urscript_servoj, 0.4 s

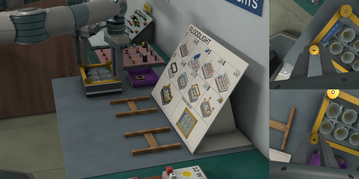R joints 94 -3 -93 64 -85 89 -155, 663 113 79, 0 0 -100, -67 74 0, 24. L joints 97 47 -94 128 -86 88 157, 478 204 79, 0 -1 -100, 97 -24 0, 24. Torso joints 648. Base. Camera 1112 -1189 657, -26 87 -42, 96 27 -2
servoj([1.6421, -0.0533, -1.6157, 1.1140, -1.4917, 1.5596, -2.7126]) # right
rq_move(207) # right
servoj([1.6910, 0.8187, -1.6382, 2.2280, -1.5002, 1.5322, 2.7365]) # left
rq_move(208) # left
set_torso([0.648])
set_base([0.000, 0.000, 0.0000])

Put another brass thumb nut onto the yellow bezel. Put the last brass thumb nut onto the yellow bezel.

servoj([1.6551, -0.0524, -1.6470, 1.1188, -1.4693, 1.5337, -1.8283]) # right
rq_move(255) # right
servoj([1.6762, 0.8175, -1.6241, 2.2252, -1.5032, 1.5432, 1.8504]) # left
rq_move(255) # left
set_base([0.000, 0.000, -0.0002])
